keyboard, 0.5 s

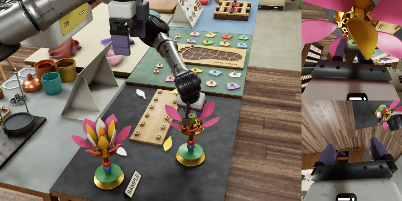R -65 326 753, 0 100 0, 31 0 95, 94. L 128 755 1053, 18 91 37, -90 0 45, 36. Base. Camera 975, -3 55 83, 100 5 0

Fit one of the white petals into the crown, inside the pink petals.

L> f2 z15
